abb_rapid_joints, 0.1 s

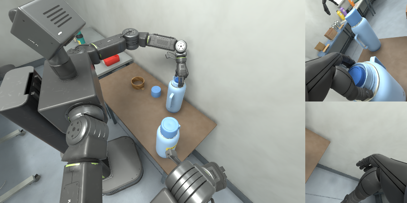R joints -62 71 90 126 87 -81 17, 358 -443 400, 0 0 -100, 100 0 0, 81, tips 13 -10 103, 18 89 104, 3 90 105, -11 90 102, -24 88 86. L joints 91 24 -96 61 129 -73 -75, 576 66 280, 0 0 -100, 25 97 0, 62, tips 21 -3 104, 18 -79 105, 4 -77 105, -8 -36 47, -19 -35 43. Torso joints 739. Base. Camera 186 -461 872, 24 58 -78, 93 -38 0
T_ROB_R: MoveAbsJ [-62.4,70.8,89.8,125.9,87.2,-80.9,17.0], vmax, fine, tool0;
T_ROB_R: g_MoveTo 80.6;
T_ROB_R: Set_thumb [12.5,-10.4,103.3];
T_ROB_R: Set_index [17.8,89.0,104.3];
T_ROB_R: Set_middle [3.3,89.6,105.3];
T_ROB_R: Set_ring [-10.5,89.9,102.2];
T_ROB_R: Set_little [-23.7,87.8,85.8];
T_ROB_L: MoveAbsJ [90.5,24.2,-95.7,61.3,128.9,-72.8,-74.7], vmax, fine, tool0;
T_ROB_L: g_MoveTo 62.0;
T_ROB_L: Set_thumb [20.8,-3.3,104.3];
T_ROB_L: Set_index [18.4,-78.6,105.0];
T_ROB_L: Set_middle [4.0,-77.2,104.6];
T_ROB_L: Set_ring [-8.2,-35.9,46.7];
T_ROB_L: Set_little [-18.6,-35.4,42.6];
Set_torso [738.6];
Set_base [0.0,0.0,0.0];

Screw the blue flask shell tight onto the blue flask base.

T_ROB_R: MoveAbsJ [-62.3,70.8,89.9,125.9,87.3,-81.0,17.0], vmax, fine, tool0;
T_ROB_L: MoveAbsJ [90.5,24.1,-95.6,60.9,128.8,-73.4,-75.3], vmax, fine, tool0;
T_ROB_L: g_MoveTo 47.9;
T_ROB_L: Set_thumb [18.8,-13.3,104.3];
T_ROB_L: Set_index [18.4,-73.6,105.0];
T_ROB_L: Set_middle [4.0,-73.2,104.6];
T_ROB_L: Set_ring [-8.3,-36.0,46.5];
T_ROB_L: Set_little [-18.4,-35.5,42.6];
Set_base [0.1,0.0,0.0];
